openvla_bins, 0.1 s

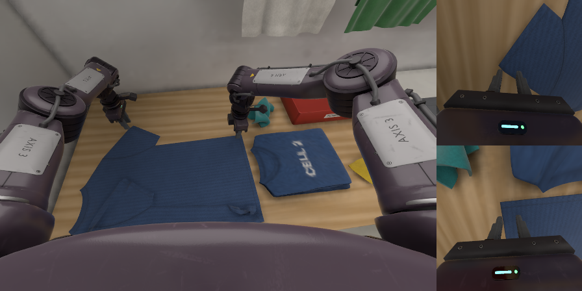R 83 -57 765, 0 52 85, 14 84 -52, 30. L -418 -99 790, 0 53 85, 13 84 -52, 30. Base. Head 0 58. Camera 676, 0 -52 -85

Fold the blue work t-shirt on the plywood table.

129 129 130 128 128 128 69 129 129 130 128 128 128 69 128 128 128 128 128
